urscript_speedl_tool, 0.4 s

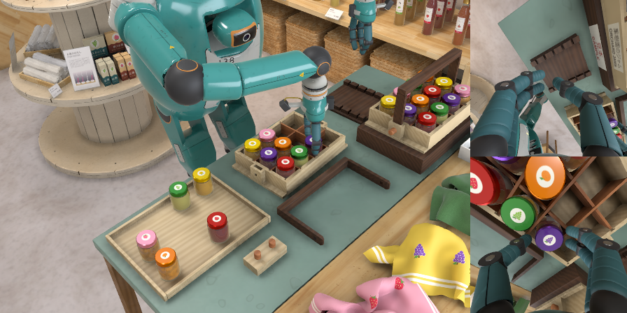R 131 840 1025, 1 100 4, 1 -4 100, 53, tips 0 -36 145, 12 35 147, -12 35 147. L 298 750 1324, -1 100 1, 20 1 -98, 12, tips 0 15 146, 12 -14 147, -12 -14 146. Base. Camera 1711, -5 65 76, 100 8 0

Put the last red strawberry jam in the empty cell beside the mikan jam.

speedl(in_tool([0.034, -0.033, -0.050, 0.00, 0.00, 0.02]), a=5) # right
rq_move(146) # right
set_thumb([0.000, 0.000, 0.000]) # right
set_index([0.000, 0.000, 0.000]) # right
set_middle([0.000, 0.000, 0.000]) # right
speedl(in_tool([0.000, 0.000, 0.000, 0.00, 0.00, 0.00]), a=5) # left
rq_move(231) # left
set_thumb([0.000, 0.000, 0.000]) # left
set_index([0.000, 0.000, 0.000]) # left
set_middle([0.000, 0.000, 0.000]) # left
set_base([0.000, 0.000, 0.000])
